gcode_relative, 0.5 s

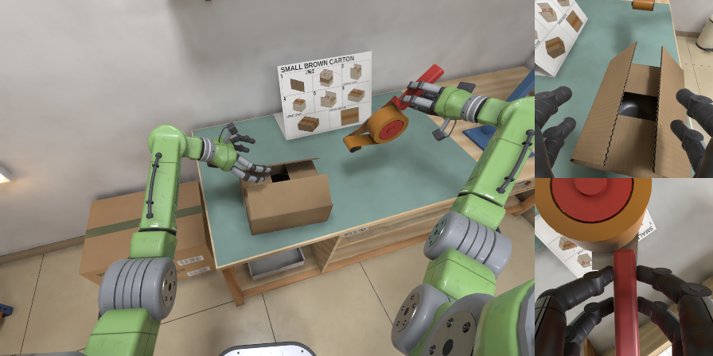R 701 -446 1090, 84 41 -35, -17 81 56, 15, tips 19 -14 146, 18 17 146, -18 17 145, -18 -14 145. L 617 -6 956, 28 -77 -57, -94 -34 0, 104, tips 19 60 146, 18 -60 146, -18 -60 147, -18 60 147. Base. Head -4 52. Camera 108 -5 1516, 61 -4 -79, -7 -100 0

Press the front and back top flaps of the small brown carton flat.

T1 G91 G1 X-0.2 Y1.8 Z0.5 A-0.2 B0.0 C0.0 S0.2
T2 G91 G1 X0.1 Y1.8 Z-0.1 A-0.2 B0.0 C0.0 S104.2
M100 (base) -11.2 77.6 -4.7
